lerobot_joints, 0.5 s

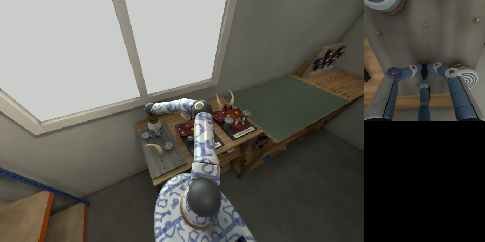R joints -141 -72 -112 88 -70 69 -9, 586 2 885, 1 0 -100, 62 78 0, 12, tips 0 -14 146, 12 7 146, -12 6 146. Torso joints 586. Base. Camera 10 112 1612, 60 -34 -72, -49 -87 0
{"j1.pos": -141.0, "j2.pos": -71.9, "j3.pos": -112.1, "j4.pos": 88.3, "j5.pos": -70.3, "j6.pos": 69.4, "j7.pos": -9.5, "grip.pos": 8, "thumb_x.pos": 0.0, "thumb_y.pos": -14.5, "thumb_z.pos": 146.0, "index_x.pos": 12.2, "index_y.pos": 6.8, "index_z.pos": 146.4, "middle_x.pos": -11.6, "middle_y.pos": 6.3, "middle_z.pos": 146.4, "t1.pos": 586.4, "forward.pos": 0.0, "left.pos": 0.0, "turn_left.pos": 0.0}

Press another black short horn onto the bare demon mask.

{"j1.pos": -133.7, "j2.pos": -65.5, "j3.pos": -106.6, "j4.pos": 89.7, "j5.pos": -64.7, "j6.pos": 74.9, "j7.pos": -15.2, "grip.pos": 0, "thumb_x.pos": 0.0, "thumb_y.pos": -4.0, "thumb_z.pos": 141.0, "index_x.pos": -1.8, "index_y.pos": -0.7, "index_z.pos": 138.3, "middle_x.pos": 2.4, "middle_y.pos": -1.2, "middle_z.pos": 138.4, "t1.pos": 586.4, "forward.pos": 0.2, "left.pos": -0.2, "turn_left.pos": 0.0}
